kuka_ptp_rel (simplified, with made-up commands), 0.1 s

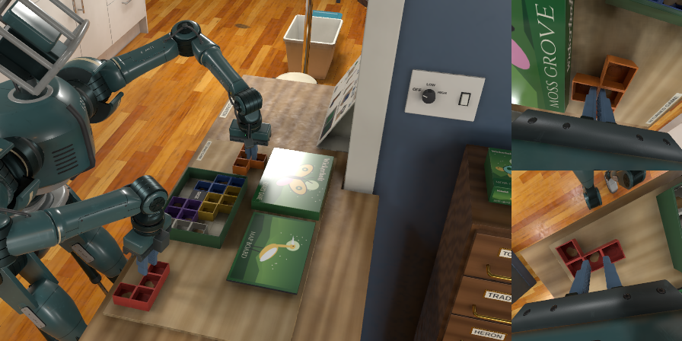R joints 116 52 -113 112 -69 84 -112, 395 -219 80, -12 4 -99, 22 98 1, 24. L joints 114 47 -124 95 -84 81 -47, 490 314 37, 0 20 -98, -100 -1 -1, 4. Torso joints 347. Base. Camera 846 -1043 992, -20 79 -58, 97 25 1

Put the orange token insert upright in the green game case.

R: PTP_REL {A1 -0.13, A2 0.38, A3 -0.14, A4 -0.47, A5 -0.34, A6 0.83, A7 -3.50}
L: GRIP(0.0)
